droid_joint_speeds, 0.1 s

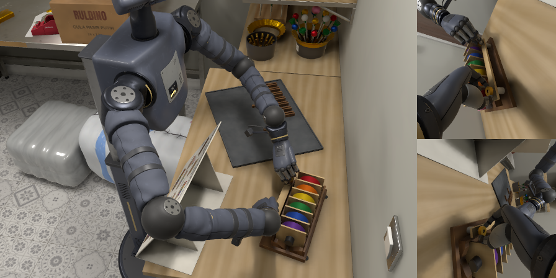R joints 74 51 -109 90 133 -44 -130, 480 -179 81, 36 27 -89, -62 79 -1, 12, tips 15 27 125, 15 65 126, 6 43 74, -10 40 66, -21 39 60. L joints 34 30 -62 102 39 -49 -31, 501 21 79, 43 5 -90, -13 99 0, 11, tips 14 -30 125, 15 -67 126, 6 -43 74, -10 -40 66, -21 -39 59. Torso joints 845. Base. Camera 569 -931 1170, -25 67 -69, 95 31 -4

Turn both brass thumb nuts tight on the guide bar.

[-0.03, 0.15, -0.03, 0.25, -0.04, 0.48, 0.46, 1.00, 0.011, 0.091, -0.029, 0.019, -0.084, -0.030, 0.000, -0.009, -0.016, 0.000, -0.009, -0.016, 0.000, 0.001, -0.016, 0.32, 0.18, -0.26, -0.14, 0.92, 0.28, -0.89, 1.00, 0.008, -0.087, -0.029, 0.010, 0.075, -0.019, 0.001, 0.002, -0.034, 0.001, 0.000, -0.032, -0.003, -0.009, -0.021, 0.000, 0.000, 0.000, 0.00]
